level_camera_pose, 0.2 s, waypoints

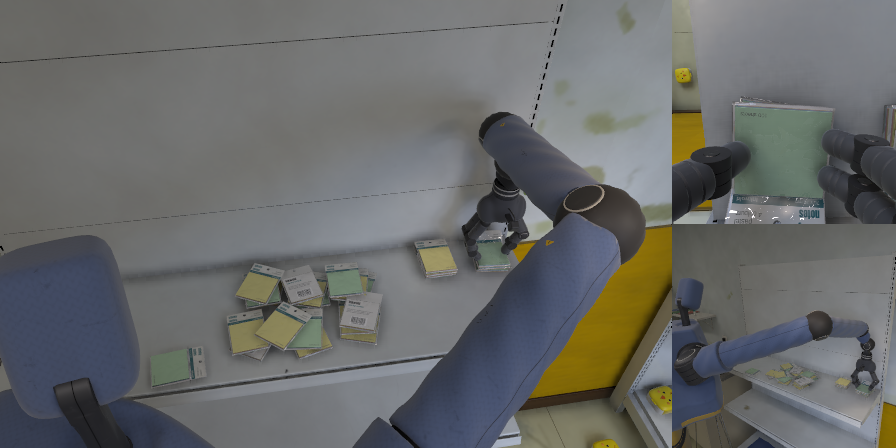R 376 1033 1039, 0 100 0, -100 0 -7, 52, tips 0 -37 176, 15 38 178, -15 38 178. Base. Camera 1082, 0 67 74, 100 1 0
R594758510500600500400500493052t500500500i500500500m500500500 B500500500

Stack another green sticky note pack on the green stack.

Rt500498500i500501500m500501500
